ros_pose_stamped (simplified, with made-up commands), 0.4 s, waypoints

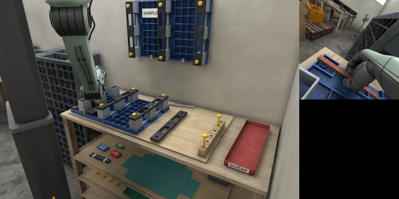R 259 597 846, -8 -3 -100, -37 93 0, 25, tips 20 34 148, 31 78 150, 9 78 150, -13 49 79. Base. Camera -136 -790 1447, 51 76 -40, 83 -56 -3
pose: {position: {x: 0.2588, y: 0.5973, z: 0.8460}, orientation: {x: 0.191, y: -0.981, z: 0.009, w: 0.042}}
gripper: {position: 0.0250}
thumb: {thumb_x: 0.0195, thumb_y: 0.0338, thumb_z: 0.1483}
index: {index_x: 0.0308, index_y: 0.0781, index_z: 0.1502}
middle: {middle_x: 0.0085, middle_y: 0.0779, middle_z: 0.1499}
ring: {ring_x: -0.0134, ring_y: 0.0487, ring_z: 0.0794}
base: {forward: 0.0000, left: 0.0000, turn_left: 0.000}

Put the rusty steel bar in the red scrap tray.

pose: {position: {x: 0.2616, y: 0.5985, z: 0.8431}, orientation: {x: 0.190, y: -0.981, z: 0.008, w: 0.039}}
gripper: {position: 0.0239}
thumb: {thumb_x: 0.0195, thumb_y: 0.0349, thumb_z: 0.1488}
index: {index_x: 0.0308, index_y: 0.0761, index_z: 0.1502}
middle: {middle_x: 0.0085, middle_y: 0.0759, middle_z: 0.1498}
ring: {ring_x: -0.0133, ring_y: 0.0487, ring_z: 0.0799}
